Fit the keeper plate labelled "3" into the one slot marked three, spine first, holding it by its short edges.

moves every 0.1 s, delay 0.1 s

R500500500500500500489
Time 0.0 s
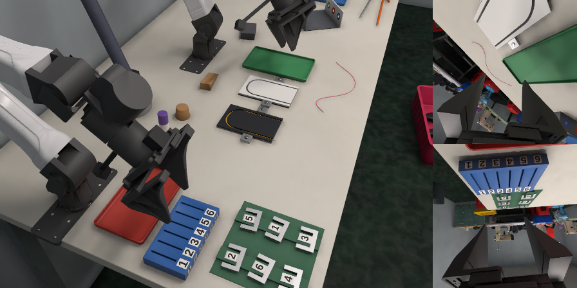C544 R483630349571564470530511595075 L548633482556578472484544589075

R509500501
R522500501500501498500
R538500501501502497500
R551500501501503496500
R560502501501503496500
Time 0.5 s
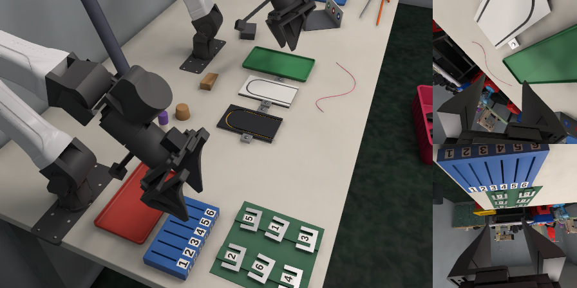C544 R495632350571564470532509594064 L548633482556578472484544589075

R563506501502503496500
R565509502502503496500
R563512502502503496500
R559514502502502497500
R551514501502502497500
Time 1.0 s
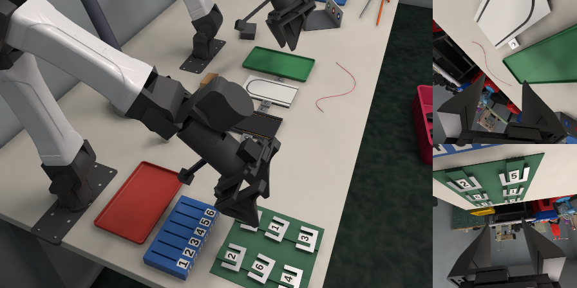C544 R524638350573561469536504593064 L548633482556578472484544589075

R541511501
R530508500501502498500
R520504500
hold
hold
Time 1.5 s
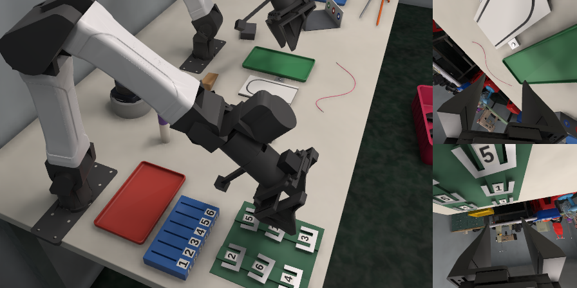C544 R536642350573561469537502593064 L548633482556578472484544589075

hold
R506497500
hold
R506498500
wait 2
R506503499500501500500
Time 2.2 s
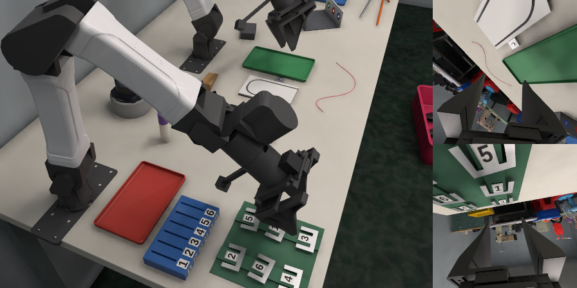C544 R536642350573561469537502593064 L548633482556578472484544589075

R507513496502501503500
R509521495503501505500
R509524495504500506500
R507523495503500506500
R504519496503501505500
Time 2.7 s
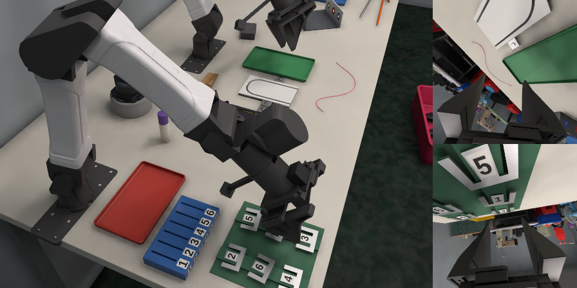C544 R538650349569567471537502593064 L548633482556578472484544589075

R503514498502501504500
R502510499502500503500
hold
R501504500
hold
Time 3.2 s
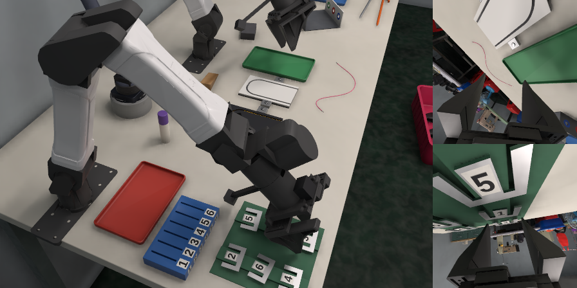C544 R539655348566570472537502593064 L548633482556578472484544589075

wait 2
R502503503500499502500
R502504506500497503494
R502504505
R502503505500498502460
R502502504500498501460
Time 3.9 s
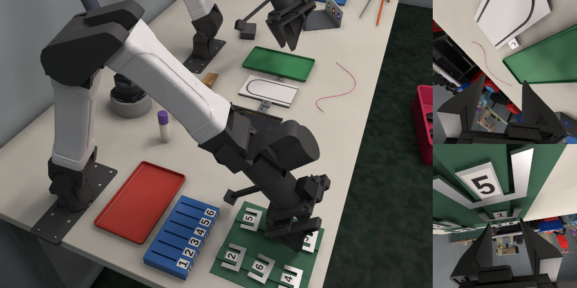C544 R539656350565571473536503593047 L548633482556578472484544589075

R502502503500499501490
R502502502500499501490
R502500502500499501490
R501489499497499500500
R498478497493499499500
R490472497487497500500
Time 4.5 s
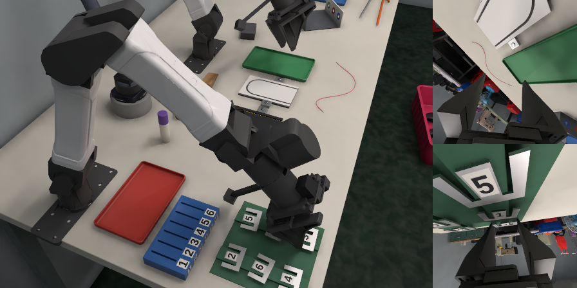C544 R538654349564571471535507593047 L548633482556578472484544589075

R483470498480495501500
R474472498474493505500
R467474498469493510500
R462477497468493516500
R458480497468493521500
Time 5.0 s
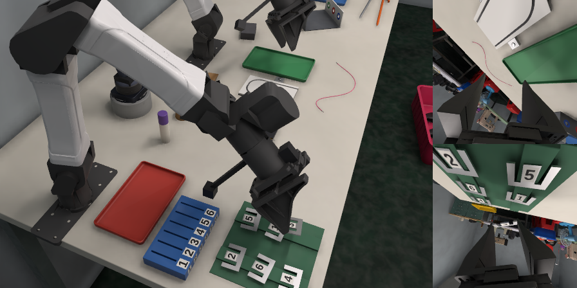C544 R527641348560562449521549584047 L548633482556578472484544589075

R459481497470493524500
R461482498474493527500
R461488498478493532500
R460494497483492535500
R463495499489490536500
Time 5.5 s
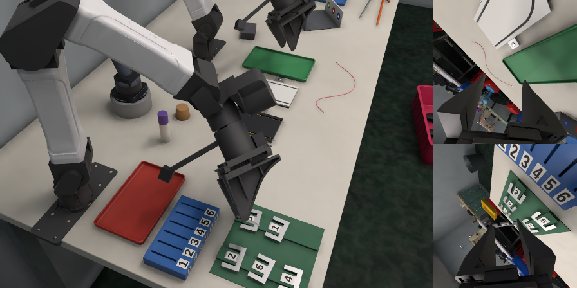C544 R506637347536563431476578558047 L548633482556578472484544589075

R463498500495489537500
R461500499501489537500
R458502497506489536500
R463503498511488531500
R470504498514488525500
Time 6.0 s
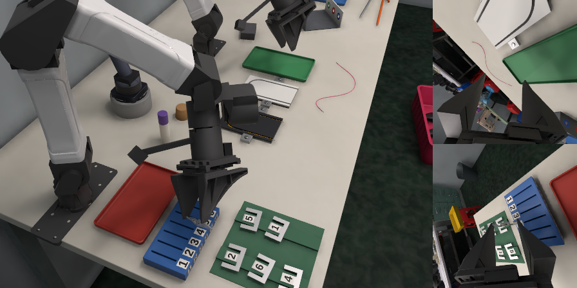C544 R487638347506578438426545549047 L548633482556578472484544589075

R476506499513489519500
R481508500512491514500
R488507501509493509500
R494505501506496504500
R497503500503498502500
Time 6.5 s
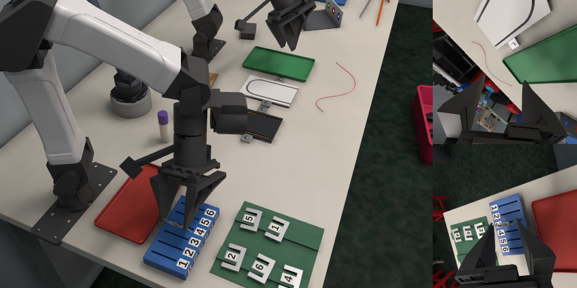C544 R481641347497588452412520543047 L548633482556578472484544589075

R497502499502499501500
hold
hold
R498500500
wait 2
R497505500498499501500
R496508500496498502500
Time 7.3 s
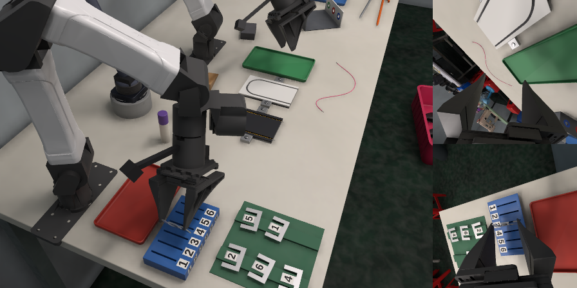C544 R480642347496588453411519542047 L548633482556578472484544589075

R496509500495498503500
R497508500496498503500
R498507500
R498505499498499501500
hold
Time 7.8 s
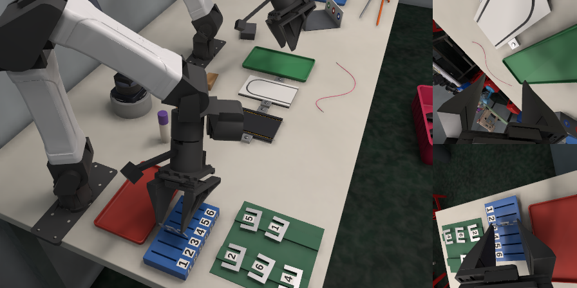C544 R479644347495586449410518539047 L548633482556578472484544589075

R499503500
hold
hold
hold
R503500500498500500500
R505500500
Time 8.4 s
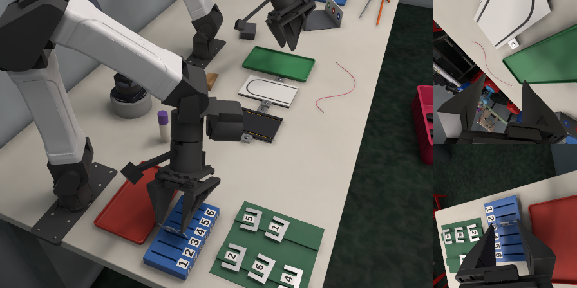C544 R479645347495586449410518539047 L548633482556578472484544589075

R504501500498500500500
R502502500497500500500
R499502500495500501500
R497501500494499503500
R498501502492499503500
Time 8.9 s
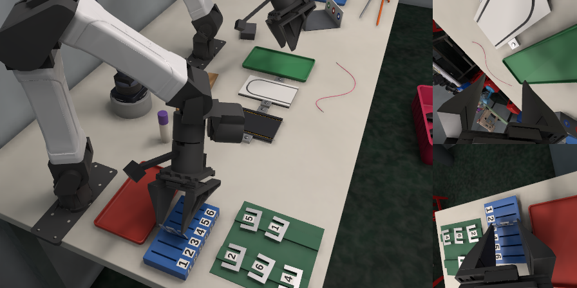C544 R479645348493583445409518538047 L548633482556578472484544589075

R500501503491500503500
R500502504490500504500
R501501504490500504500
R503502503491499505500
R503504502494499507500
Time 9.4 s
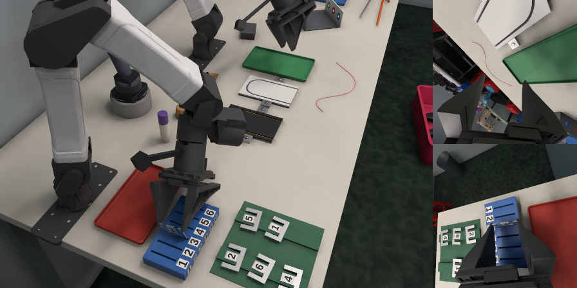C544 R479647349489573433408518535047 L548633482556578472484544589075

R503507501499500511500
R503508499502501514500
R503508499504501513500
R502506499504501511500
R502505500
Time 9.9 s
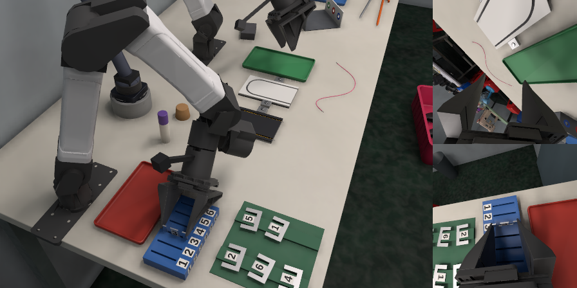C544 R480649349476571434406500535047 L548633482556578472484544589075

hold
hold
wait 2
R501503501501501501510
R501502501501500500509
R502496502
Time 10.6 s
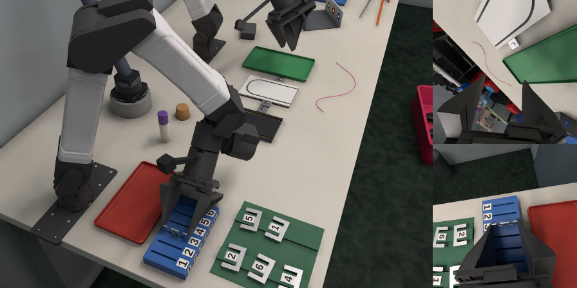C544 R481650349474571434406498534057 L548633482556578472484544589075

R502490504501501498506
R503481507501500498500
R506474511501498497506
R511468515500492498500
R513465517500487499500
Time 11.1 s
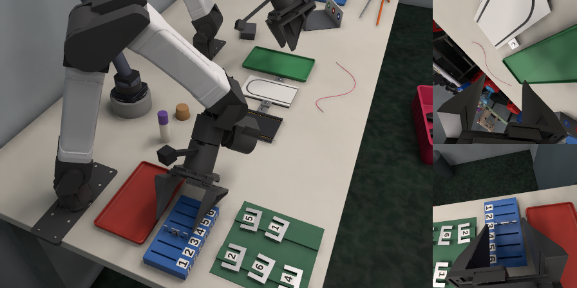C544 R482643351476571434405498532068 L548633482556578472484544589075

R512468516500486499500
R510475514500488499500
R506484509
R504490504500496499500
hold
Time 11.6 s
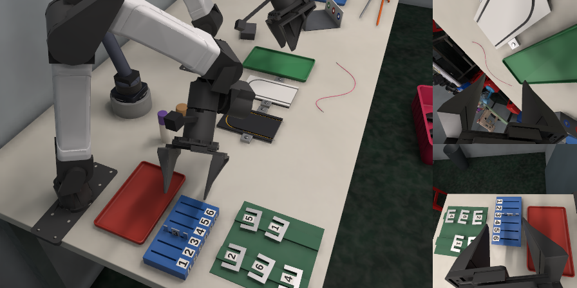C544 R486633358487571430401497516068 L548633482556578472484544589075

R502494501
hold
hold
hold
hold
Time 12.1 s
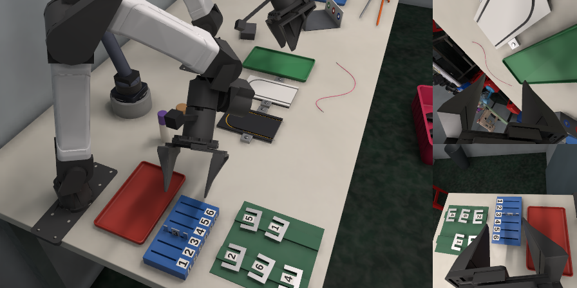C544 R486633358487571431401497515068 L548633482556578472484544589075

hold
hold
hold
hold
hold
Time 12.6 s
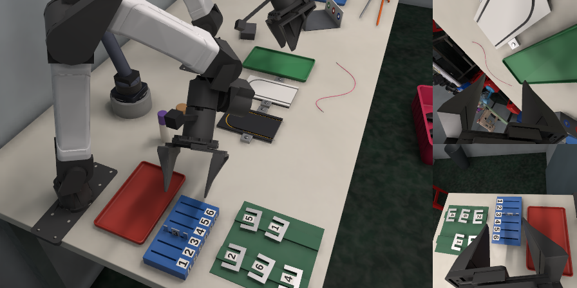C544 R486633358487571431401497515068 L548633482556578472484544589075

done
